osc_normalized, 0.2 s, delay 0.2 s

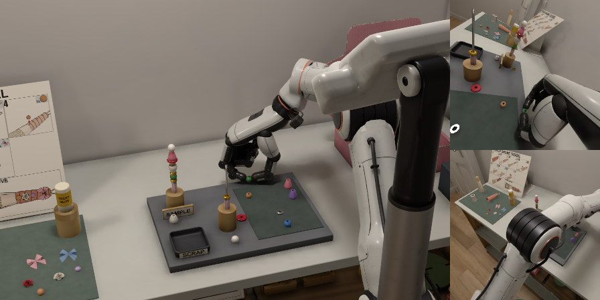R 687 -169 22, -7 6 -100, 72 69 -1, 1, tips 25 50 154, 26 81 157, 9 62 100, -14 58 90, -30 57 81. Camera -509 717 1016, 70 -48 -52, -58 -82 -3

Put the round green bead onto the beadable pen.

[-0.052, 0.064, 0.153, -0.001, 0.003, 0.017, 1.00, 0.000, 0.000, 0.000, 0.000, 0.000, 0.000, 0.000, 0.000, 0.000, 0.000, 0.000, 0.000, 0.000, 0.000, 0.000]
